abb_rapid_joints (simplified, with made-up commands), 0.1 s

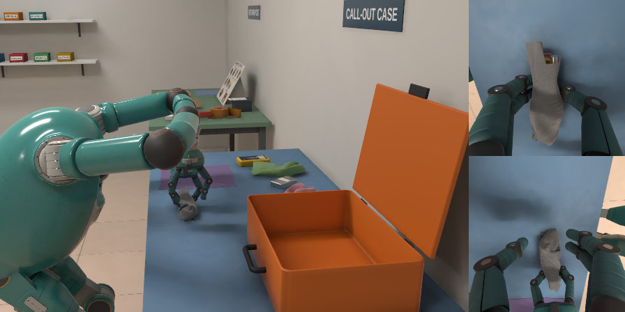R joints 120 69 -72 124 -76 91 82, 419 -135 889, 0 0 -100, -100 0 0, 60, tips 0 -39 146, 12 38 147, -12 38 147. L joints 125 45 -85 114 -84 80 96, 412 6 816, 1 0 -100, 100 1 1, 20, tips 0 19 145, 12 -18 146, -12 -17 146. Torso joints 343. Base. Camera 346 -1591 1419, 13 95 -27, 99 -14 -1
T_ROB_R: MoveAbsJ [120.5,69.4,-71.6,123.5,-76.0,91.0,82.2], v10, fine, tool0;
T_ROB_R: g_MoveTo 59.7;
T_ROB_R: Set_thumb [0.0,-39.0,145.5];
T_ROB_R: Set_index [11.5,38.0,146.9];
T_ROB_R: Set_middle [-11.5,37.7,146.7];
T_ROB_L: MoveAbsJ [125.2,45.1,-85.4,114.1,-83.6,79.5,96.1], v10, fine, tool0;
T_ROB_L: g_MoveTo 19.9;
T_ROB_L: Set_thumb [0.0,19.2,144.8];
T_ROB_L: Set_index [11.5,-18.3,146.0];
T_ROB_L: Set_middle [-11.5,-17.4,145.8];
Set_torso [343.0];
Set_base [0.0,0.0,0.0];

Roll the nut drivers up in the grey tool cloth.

T_ROB_R: Set_thumb [0.0,-38.6,145.9];
T_ROB_R: Set_index [11.5,38.2,146.9];
T_ROB_R: Set_middle [-11.5,38.4,147.1];
T_ROB_L: MoveAbsJ [125.2,45.1,-85.5,114.2,-83.7,79.4,96.1], v10, fine, tool0;
T_ROB_L: g_MoveTo 5.0;
T_ROB_L: Set_thumb [0.0,15.5,143.7];
T_ROB_L: Set_index [11.5,-14.8,145.0];
T_ROB_L: Set_middle [-11.5,-15.2,145.0];
